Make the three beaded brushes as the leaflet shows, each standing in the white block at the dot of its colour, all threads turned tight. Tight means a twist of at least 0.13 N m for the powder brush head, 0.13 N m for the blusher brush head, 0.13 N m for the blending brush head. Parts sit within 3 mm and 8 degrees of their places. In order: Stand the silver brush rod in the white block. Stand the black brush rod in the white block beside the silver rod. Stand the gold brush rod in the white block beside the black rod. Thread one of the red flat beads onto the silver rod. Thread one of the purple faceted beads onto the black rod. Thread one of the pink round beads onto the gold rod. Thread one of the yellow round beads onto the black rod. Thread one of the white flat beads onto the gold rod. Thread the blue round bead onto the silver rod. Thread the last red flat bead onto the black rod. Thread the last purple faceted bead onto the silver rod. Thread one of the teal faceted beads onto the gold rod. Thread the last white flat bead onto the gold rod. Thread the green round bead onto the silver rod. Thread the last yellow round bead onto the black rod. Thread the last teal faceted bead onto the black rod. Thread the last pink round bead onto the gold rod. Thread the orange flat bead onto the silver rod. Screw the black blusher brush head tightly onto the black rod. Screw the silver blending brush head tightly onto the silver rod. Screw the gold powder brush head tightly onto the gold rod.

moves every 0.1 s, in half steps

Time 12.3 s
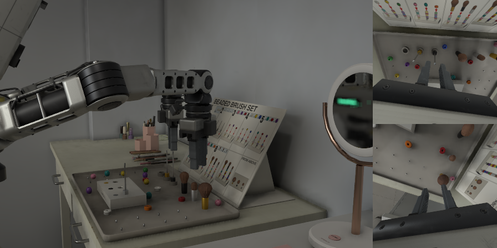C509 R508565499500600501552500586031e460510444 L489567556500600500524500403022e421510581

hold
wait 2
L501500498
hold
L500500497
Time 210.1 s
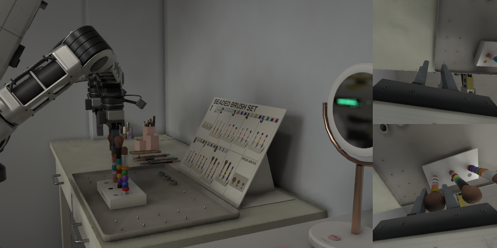C509 R446565540500600501533501406035e446491470 L425560588500600500524500403030e364516626

R500500500498612499500
R500500500500612500500
R500500500500610500500
R500498500500610500500
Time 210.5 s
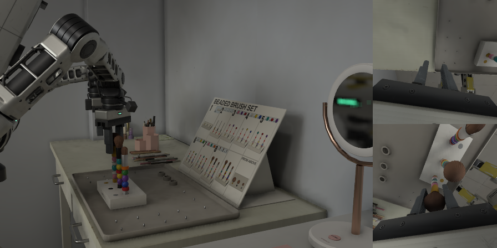C509 R446565540500600500444500417035e438484473 L425560588500600500524500403030e364516626

R500498500500604500500
R500498500500566500500
hold
hold
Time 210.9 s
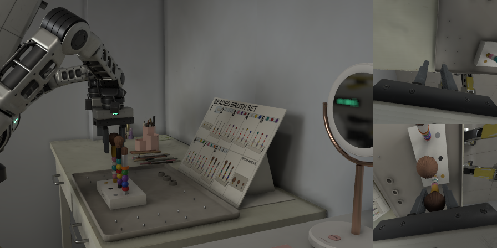C509 R446565540500600500411500454035e434481475 L425560588500600500524500403030e364516626

hold
R500498500500454500510
R500500500500410500508
R500500500500392500500
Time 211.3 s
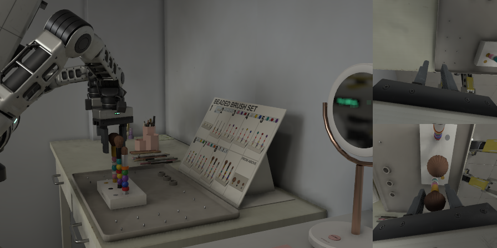C509 R446565540500600500424500435046e437483473 L425560588500600500524500403030e364516626

R500500500500392500500
R500500500500392500500e529524491
R500502500500392500500
R500500500500390500500
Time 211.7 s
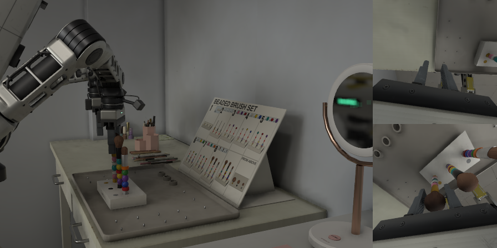C509 R446565540500600500505500400043e444489471 L425560588500600500524500403030e364516626

R500500500500390500500
R500500500500392500500
R500502500500392500500
R500502500500392500500
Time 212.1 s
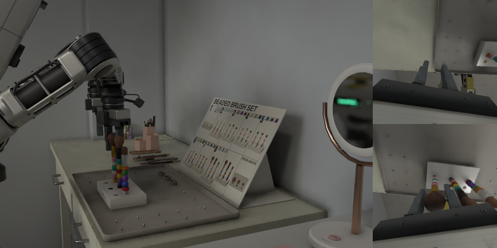C509 R446565540500600500569500428043e450496469 L425560588500600500524500403030e364516626

R500500500500392500500e515522496
R500500500500390500500
R500500500500390500500
R500500500500392500500
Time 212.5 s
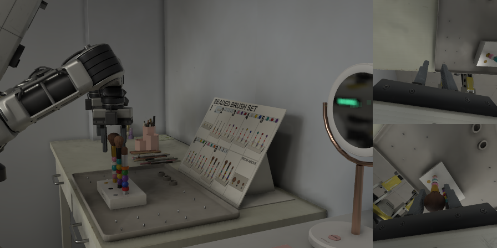C509 R446565540500600500599500511043e453501469 L425560588500600500524500403030e364516626

R500500500500392500500
R500502500500390500500e511520498
R500502500500390500500
R500500500500392500500
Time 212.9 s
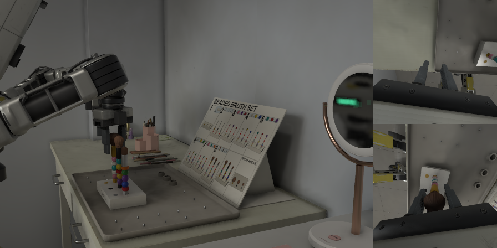C509 R446565540500600500560500580043e456506469 L425560588500600500524500403030e364516626

R500500500500392500500
R500500500500392500500
R498500499500390500500
R500500500500390500500e504514501
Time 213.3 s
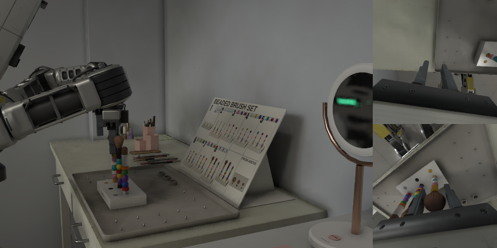C509 R446565540500600500484500599043e458512469 L425560588500600500524500403030e364516626

R500500500500392500500
R500500500500392500500
R500500500498390499500
R500500500498390499500
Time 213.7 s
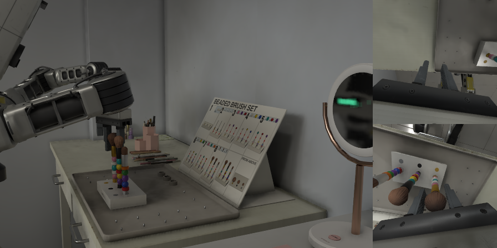C509 R446565540500600500417500556043e459515469 L425560588500600500524500403030e364516626

R499500502500398500500
R500500500500436500500
hold
R500500500
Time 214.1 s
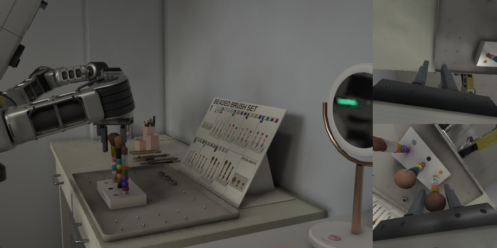C509 R446565540500600500401500510043e460518469 L425560588500600500524500403030e364516626

hold
hold
hold
R500500500500544500460e497486498
R500500500500586500460
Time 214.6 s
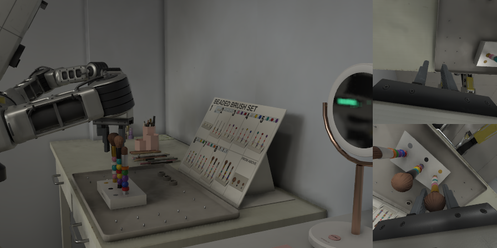C509 R446565540500600500405500532036e459516469 L425560588500600500524500403030e364516626

R500500500500604500490
R500500500500606500490
R500500500500606500490
R500500500500604500500
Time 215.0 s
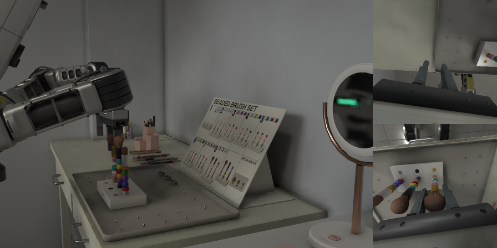C509 R446565540500600500455500589036e459513469 L425560588500600500524500403030e364516626

R500500500500604500500e493478495
R500500500500606500500
R500500500501606498500
R500500500501606498500
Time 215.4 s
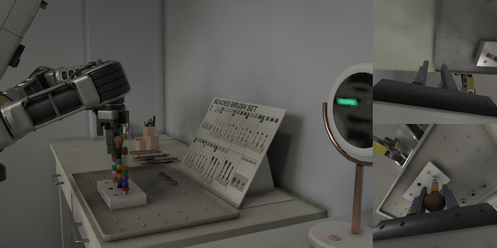C509 R446565540500600500532500595036e457509469 L425560588500600500524500403030e364516626

R500500500500604500500
R500500500500604500500e488474499
R500500500500606500500
R500500500500606500500
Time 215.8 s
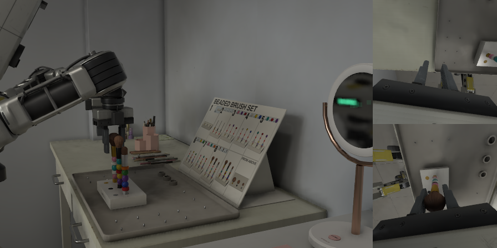C509 R446565540500600500589500545036e455504469 L425560588500600500524500403030e364516626

R500500500500606500500
R500500500500606500500
R500500500500604500500
R500500500500604500500e480468503
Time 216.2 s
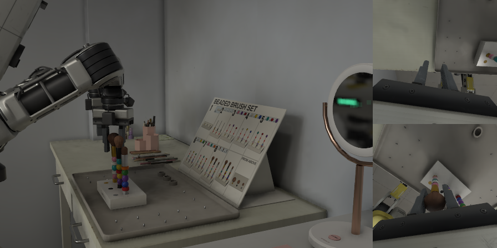C509 R446565540499600500595501469036e453500469 L425560588500600500524500403030e364516626

R500500500500606500500
R500500500498606499500
R500500500498606499500
R500500500500606500500
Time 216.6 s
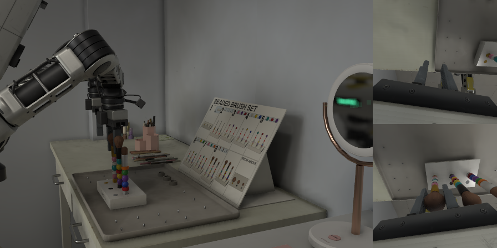C509 R446565540500600500554500416036e448493470 L425560588500600500524500403030e364516626

R501500498500606500500
R500500500500606500500
R500500500498606499500e466468513
R500500500498604499500
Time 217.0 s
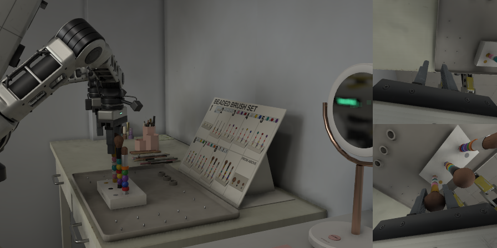C509 R446565540500600500470500405036e443487471 L425560588500600500524500403030e364516626

R500500500500592500500
R500500500500576500500
R500500500500558500500
R500500500500542500500
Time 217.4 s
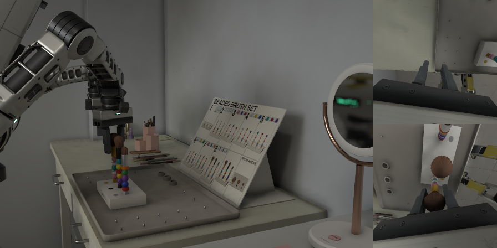C509 R446565540500600500428500431036e438483473 L425560588500600500524500403030e364516626

R500500500500524500500
hold
hold
hold
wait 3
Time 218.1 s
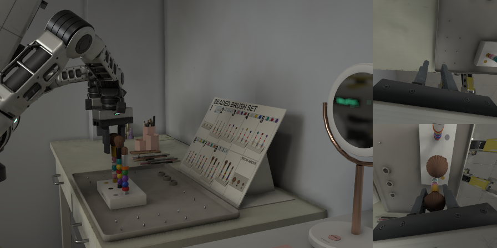C509 R446565540500600500423500436036e437483474 L425560588500600500524500403030e364516626

hold
R500500500500502500510
R500500500500502500508
hold
hold
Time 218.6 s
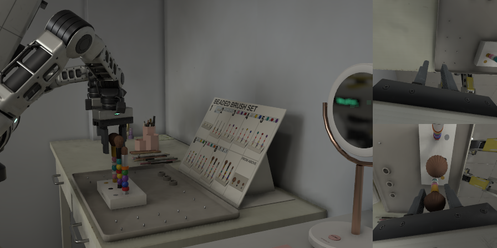C509 R446565540500600500423500436044e437482474 L425560588500600500524500403030e364516626

R500500500500482500500
R500500500500450500500
R500502500500428500500
R502502501500420500500
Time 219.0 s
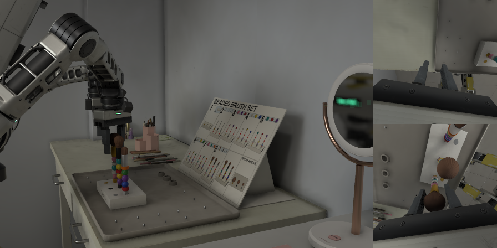C509 R446565540500600500447500415044e440485472 L425560588500600500524500403030e364516626

R501500498500420500500
R500500500500420500500
R500500500500438500500
R502500501500470500500
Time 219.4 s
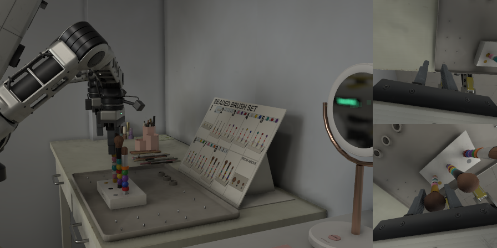C509 R446565540500600500499500400044e445489471 L425560588500600500524500403030e364516626

R500500500
hold
hold
R500500500500534500460
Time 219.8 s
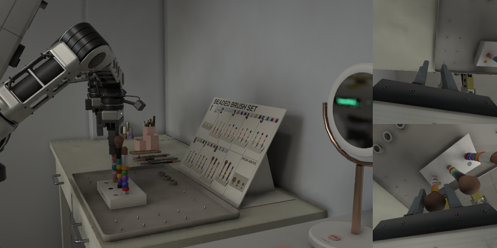C509 R446565540500600500500500400043e445490471 L425560588500600500524500403030e364516626

R500500500500568500460
R500500500500576500463e473476510
R500500500500570500500
R500500500500558500500
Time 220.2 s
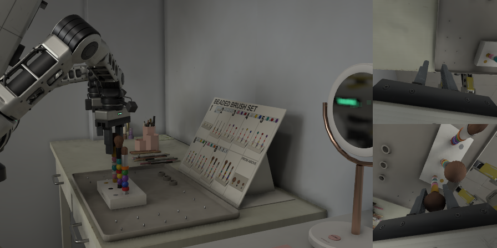C509 R446565540500600500450500413037e440485472 L425560588500600500524500403030e364516626

R500500500500542500500
R500500500500524500500
hold
hold
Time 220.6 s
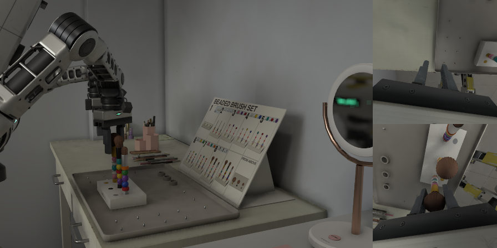C509 R446565540500600500438500421036e439484473 L425560588500600500524500403030e364516626

R500500500500502500514
hold
hold
hold
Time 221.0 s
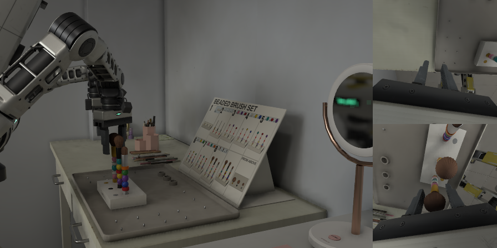C509 R446565540500600500438500422050e439484473 L425560588500600500524500403030e364516626

R500494500
R501470498
R503440495
R507420483
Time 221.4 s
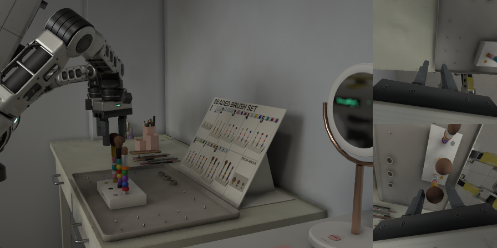C509 R446559540500600500438500422050e437482471 L425560588500600500524500403030e364516626

R514414470
R523422450
R529436435
R534454421
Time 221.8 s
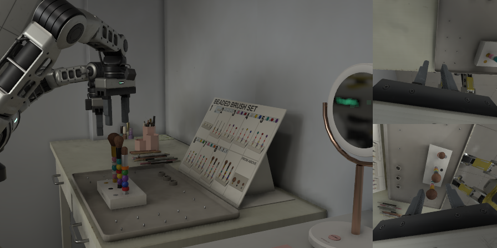C509 R451542530500600501438501422050e436477459 L425560588500600500524500403030e364516626

R536470418
R533492425
R527506441
R515508469
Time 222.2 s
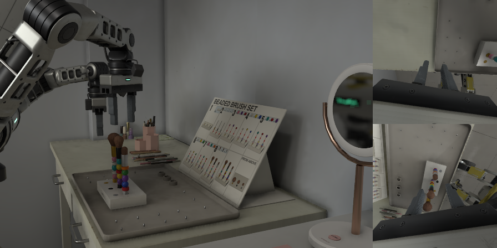C509 R458539513500600501438501422050e437478444 L425560588500600500524500403030e364516626

hold
hold
R500500500
hold
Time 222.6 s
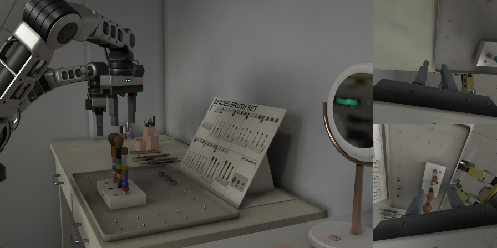C509 R458539513500600500438500422050e437478444 L425560588500600500524500403030e364516626

hold
hold
hold
hold
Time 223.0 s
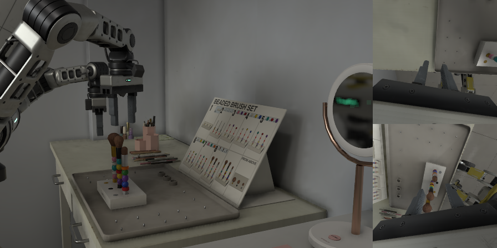C509 R458539513500600500438500422050e437478443 L425560588500600500524500403030e364516626

hold
hold
hold
hold
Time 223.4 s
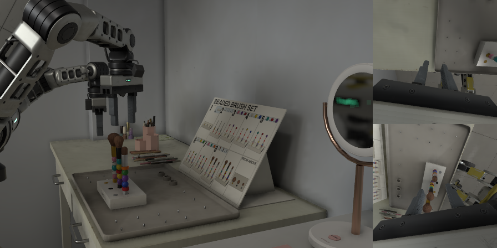C509 R458539513500600500438500422050e437478443 L425560588500600500524500403030e364516626

done
